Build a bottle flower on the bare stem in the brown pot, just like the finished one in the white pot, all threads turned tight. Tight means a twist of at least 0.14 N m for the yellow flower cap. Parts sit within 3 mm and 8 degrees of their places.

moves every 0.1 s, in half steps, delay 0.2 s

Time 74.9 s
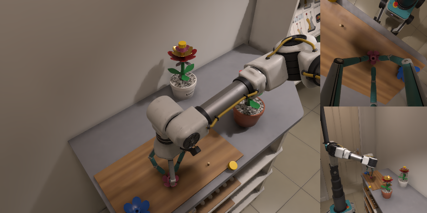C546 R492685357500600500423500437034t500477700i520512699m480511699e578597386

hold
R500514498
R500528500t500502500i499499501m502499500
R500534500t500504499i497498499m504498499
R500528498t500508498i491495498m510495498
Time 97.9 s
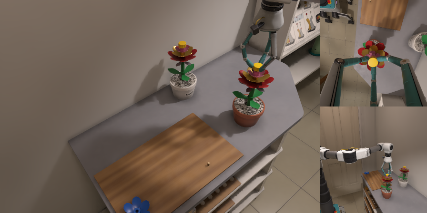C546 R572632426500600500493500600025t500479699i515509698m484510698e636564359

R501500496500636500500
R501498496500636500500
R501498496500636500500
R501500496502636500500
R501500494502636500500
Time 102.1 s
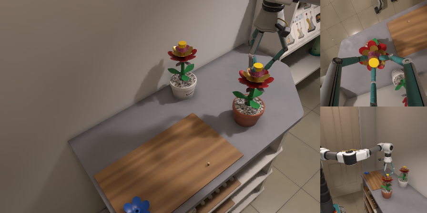C546 R572632426500600500400500510038t500474699i522513699m478512699e637566359

R499498496500360500500
R499496496500362500500
R499496496502362500500
R501496496502360500500e500498500
R499498496500360500500
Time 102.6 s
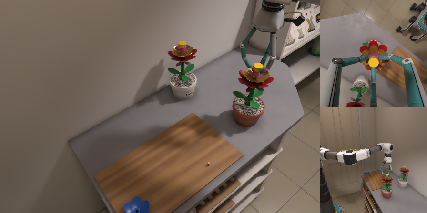C546 R572632426500600500441500419038t500474699i522513699m478512699e636566359

R499496496500360500500
R499496496500362500500i499499500m501500500
R499496496500362500500t500505499i493496498m507496498
R501496496500386500500t500501500i499499500m501499500e494500501
R499498496500430500500t500503499i496498499m504498499
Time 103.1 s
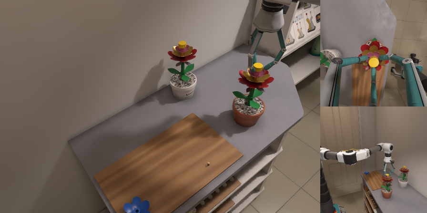C546 R572632426500600500540500408037t500474699i522512699m479512699e636566359

Rt500509498i489494497m511494497
R499498496502490500500t500500501i501501501m498501501
Rt500497501i502501501m498502501
Rt500503499i494496498m507497498
R501498496t500512496i483490494m517491494
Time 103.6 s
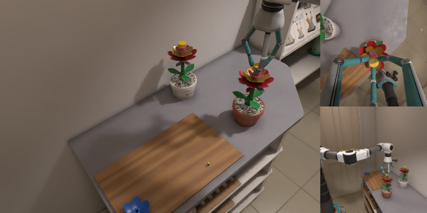C546 R572632426500600500573500432029t500479699i518511699m482510699e636566359

Rt500517495i478487492m523487492
hold
R499496496
hold
Rm521489492
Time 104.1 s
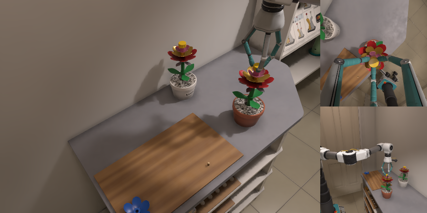C546 R572632426500600500574500432025t500481698i516509698m484509698e637566359

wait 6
R499494494500546500500
R499494496500594500500
R499496496500628500500e496502499
R501496496500636502500i478490492m519488492
R501496496500638502500
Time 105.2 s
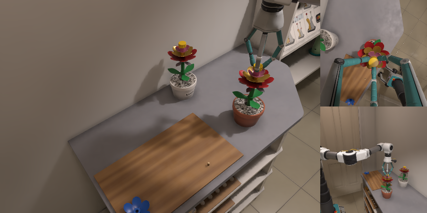C546 R572632426500600500539500408025t500481698i517508698m485510698e636566359

R501496496500638500500e494500501
R501496496500640500500i478491492
R499496496500640500500
R501496496500640500500e496498501
R501496496500640500500
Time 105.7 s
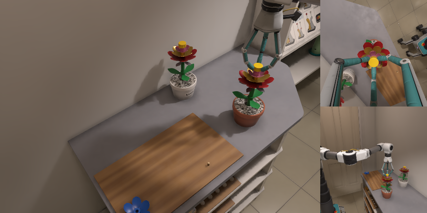C546 R572632426500600500441500419025t500481698i517509698m485509698e637566359

R501496496500640500500
R501496496500640500500
R501496496500638500500i478491492m519487492
R499496496500638500500e492500501
R499496494500640500500
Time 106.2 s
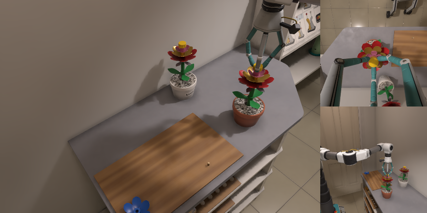C546 R572632426500600500401500510025t500482698i517509698m484510698e637567359

R499496496500640500500
R501496496500640500500
R501496496500640500500e494502501
R501496494500640500500
R501496494500640500500
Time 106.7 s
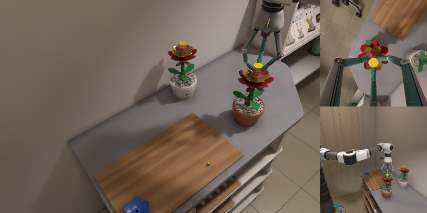C546 R572632426500600500459500591025t500481698i516509698m484509698e637567359

R499496496502638500500e494502501
R499496496502638500500
R499496496500638500500
R501496496500640502500e496498503
R499496496500640500500
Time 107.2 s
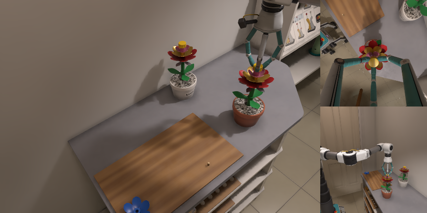C546 R572632426500600500557500582024t500481698i516509698m484509698e637567359

R499496496500640500500
R499496494500640500500
R499496494500632500500
R501496496502594500500
hold
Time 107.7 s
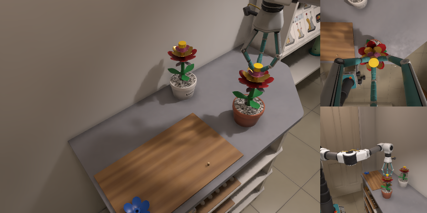C546 R572632426500600500600500493024t500481698i516509698m484509698e637567359

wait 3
Rt500510497i483493494m515491494
Rt500503499i494498498m505497498
Rt500499500i501500500m499500500
Rt500499500i501501500m499500500
Rt500499500i501501500m499501500
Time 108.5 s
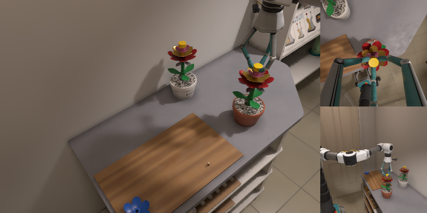C546 R572632426500600500596500472028t500479698i518510699m482510699e637568359

R499496496t500498500i501502500m498501500
hold
Ri501501500
R499496496500494500500i502501500m498501500
R499496496500454500500t500498501i503501501e494496501
R499496496500410500500m498502501
R499496496500378500500t500498501
R499498494500366500500e496500501
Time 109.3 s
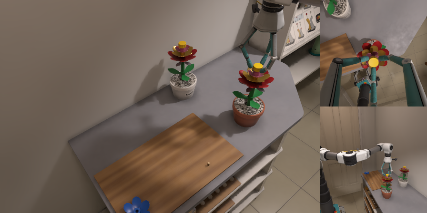C546 R572632426500600500599500486035t500476699i521512699m479512699e637567359

R499498496500362500500
R499496496500360500500t500499500
R501496496500360500500e498496500
R501496496500360500500
R501496496500360500500
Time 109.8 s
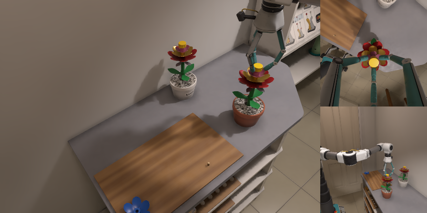C546 R572632426500600500565500576038t500474699i522512700m478513700e637567359

R501496496500360500500
R499498496500360500500
R499498496500360500500e494498501
R499498496500362498500
R499496496500362498500
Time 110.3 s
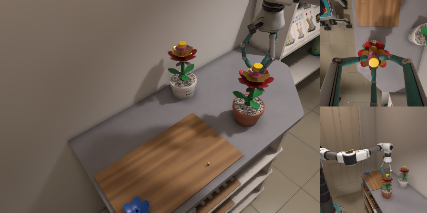C546 R572632426500600500467500594038t500474699i522512700m478513700e637567359

R499496496500360500500
R499496496500360500500e494500501
R501496496500360500500
R501496496502360500500
R499496496500360500500e498498498
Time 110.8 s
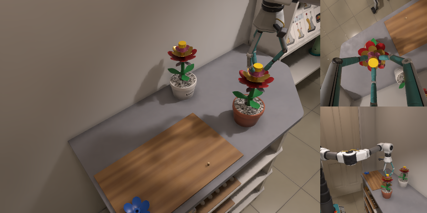C546 R572632426500600500402500520038t500474699i522512700m478513700e637566359

R499496496500360500500
R500496498500362500500
R499496496500362500500
R501496496502360500500e496498503
R501496496502360500500
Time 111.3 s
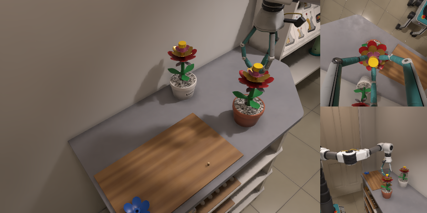C546 R572632426500600500433500425038t500474699i522512700m478513700e637566359

R501496496502360500500
R499496496500360500500t500502500i498499500m501499500
R499498496500360500500t500504499i494497498m506496498e494500501
R499498496500368500500t500501500i499500500m501499500
R499496496500408500500t500504499i494497498m506496498
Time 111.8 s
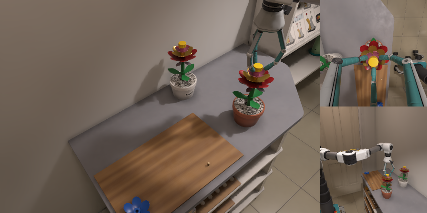C546 R572632426500600500531500405036t500475699i521512700m479513700e637566359

R501496496500452500500t500500501i502501501m498501501
hold
Rt500500501m498501501
Rt500505500i501500500
hold
